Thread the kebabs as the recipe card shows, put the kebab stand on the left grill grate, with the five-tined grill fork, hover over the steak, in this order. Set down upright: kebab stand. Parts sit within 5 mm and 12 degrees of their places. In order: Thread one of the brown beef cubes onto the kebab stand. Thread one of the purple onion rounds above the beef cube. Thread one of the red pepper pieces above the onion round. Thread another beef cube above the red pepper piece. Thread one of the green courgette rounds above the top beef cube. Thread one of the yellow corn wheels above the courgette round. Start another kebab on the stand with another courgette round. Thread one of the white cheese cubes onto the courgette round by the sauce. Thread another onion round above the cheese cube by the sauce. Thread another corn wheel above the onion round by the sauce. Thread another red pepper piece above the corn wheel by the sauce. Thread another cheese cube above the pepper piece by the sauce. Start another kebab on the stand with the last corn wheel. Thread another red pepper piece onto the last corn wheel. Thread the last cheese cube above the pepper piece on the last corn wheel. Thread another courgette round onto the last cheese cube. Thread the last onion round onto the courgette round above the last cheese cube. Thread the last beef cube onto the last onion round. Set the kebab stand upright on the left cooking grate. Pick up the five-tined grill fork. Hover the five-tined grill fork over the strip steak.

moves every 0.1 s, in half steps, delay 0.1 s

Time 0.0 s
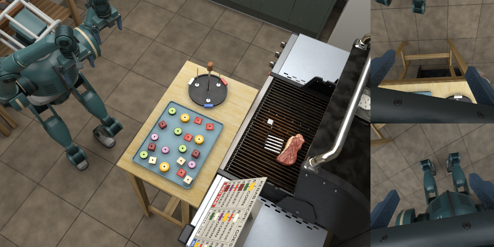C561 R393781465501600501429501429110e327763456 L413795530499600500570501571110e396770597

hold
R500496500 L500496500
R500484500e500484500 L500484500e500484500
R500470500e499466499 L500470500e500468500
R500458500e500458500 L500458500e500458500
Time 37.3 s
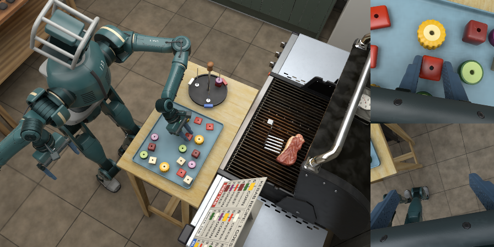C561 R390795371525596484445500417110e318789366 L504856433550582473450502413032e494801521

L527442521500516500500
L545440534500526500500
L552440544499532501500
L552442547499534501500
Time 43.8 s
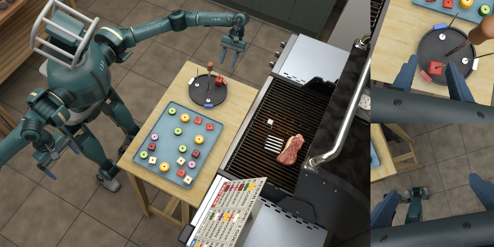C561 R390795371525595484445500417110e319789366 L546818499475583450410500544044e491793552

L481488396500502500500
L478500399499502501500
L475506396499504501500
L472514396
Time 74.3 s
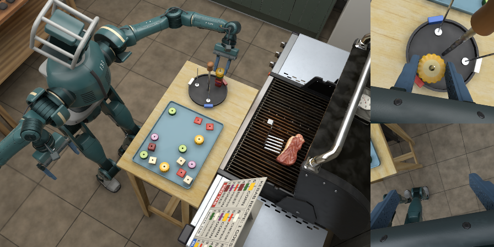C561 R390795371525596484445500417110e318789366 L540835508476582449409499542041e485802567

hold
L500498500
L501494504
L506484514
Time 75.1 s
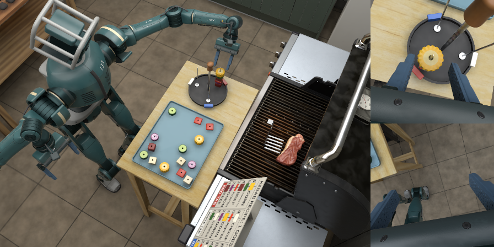C561 R390795371525596484445500417110e318789366 L541828514476582449409499541054e484799569

L421456516500490500500
L409464499500490500500
L408478483500488500500
L409490468500486500500
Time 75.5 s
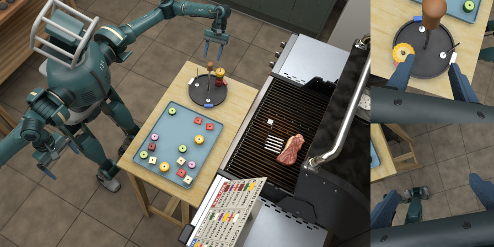C561 R390795371525596484445500417110e318789366 L522819516482583447405500532054e472800584

L416504452499484501500
L424516441499484501500
L435528432499484501500
L446538426499482501500
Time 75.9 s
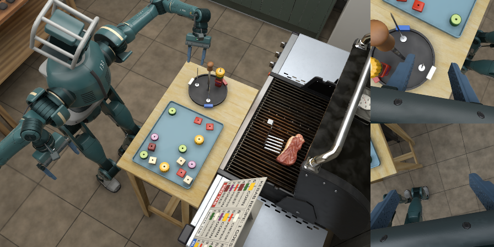C561 R390795371525596484445500417110e318789366 L505822504489583445402500520054e466801590

L452546423499480501500
L460550423499478501500
L464554422499478501500
L470556424500478500500
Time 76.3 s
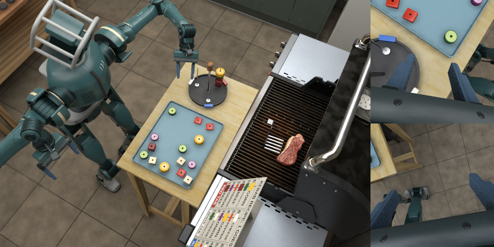C561 R390795371525596484445500417110e318789366 L496831490497583444400500506054e469802588

Re500502500 L469560426500478500500e538500467
L469562428500480500500
L469560437499480499500
L468556450499482501500
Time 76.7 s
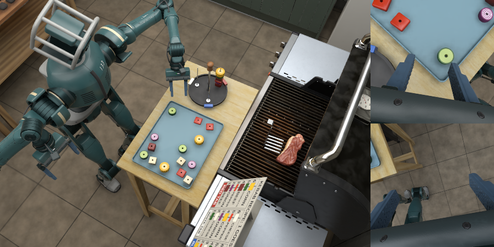C561 R390795371525596484445500417110e319789366 L488846473507583444401501488054e477803579

L471542467499488501500
L476530479500492500500
L483518489
L493508496
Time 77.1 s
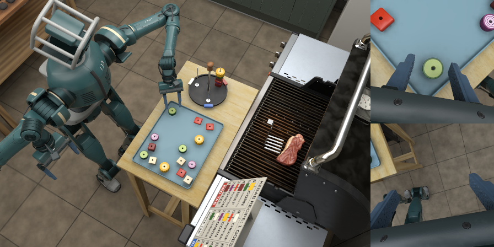C561 R390795371525596484445500417110e319789366 L482853468511583445402500481054e481804574

L499502499
hold
hold
L500510500
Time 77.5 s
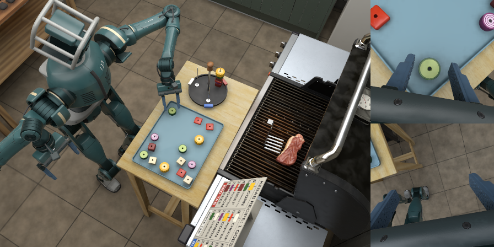C561 R390795371525596484445500417110e319789366 L482853468511583445402500481054e481805573

L500522500
L500528500
L500528500
L500524500
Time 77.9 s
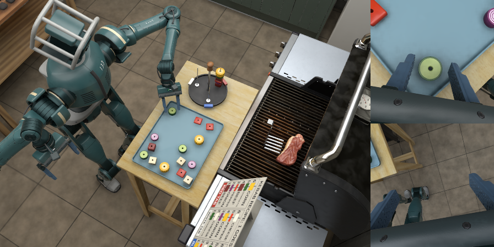C561 R390795371525596484445500417110e319789366 L482860468510583445402500481054e481806573

L500516500
L500508500
hold
hold
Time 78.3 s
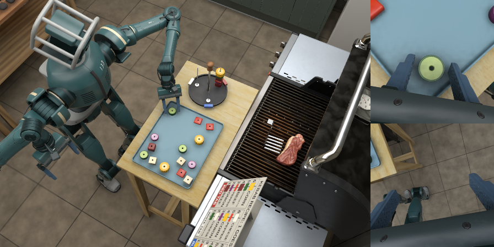C561 R390795371525596484445500417110e319789366 L482861468510583445402500481054e482807573

L500500500500498500495
hold
L500500500500500500495
hold
L501500501500500500495
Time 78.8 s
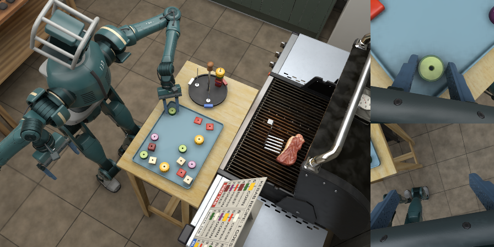C561 R390795371525596484445500417110e319789366 L482861467511583445402500481044e482807573

hold
L500500500500500500495
hold
L500498500500500500495
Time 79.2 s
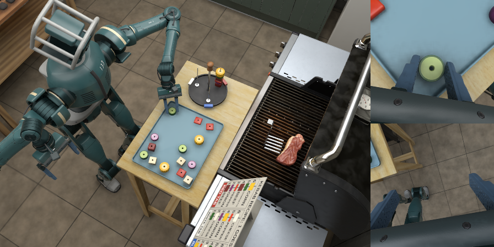C561 R390795371525596484445500417110e319789366 L482861468511583445402500481038e481807573

L500492500
L500482500500500500495
L501464501500500500504
L504448507
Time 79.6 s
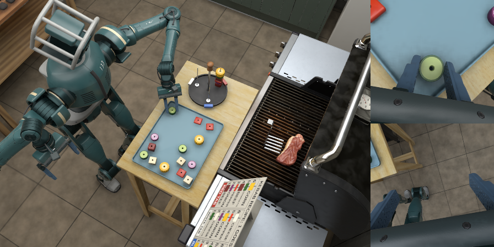C561 R390795371525596484445500417110e319789366 L482857468511583445402500481037e481806573

L513442527500498500500
L522440546500496500500
L528438560500494500500
L531440566500492500500
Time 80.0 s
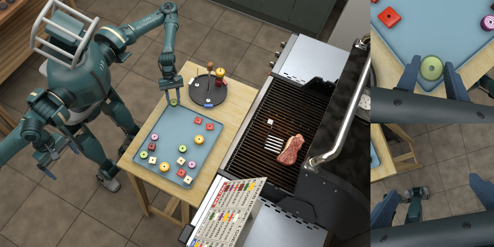C561 R390795371525596484445500417110e319789366 L486845475512583445402500479037e474803582

L534440569500488500500
L534442571500486500500
L534444574500484500500
L535450576500480500500
